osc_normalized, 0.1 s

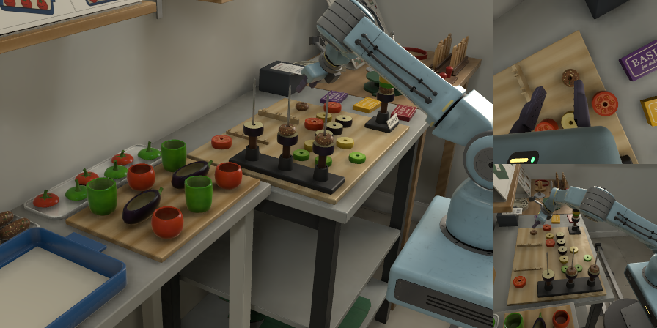R 626 -400 94, 58 -18 -79, -27 -96 1, 46. Camera -20 1098 636, 45 -78 -45, -86 -51 2

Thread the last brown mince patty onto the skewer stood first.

[0.008, -0.013, -0.037, 0.004, -0.001, -0.004, -0.29]
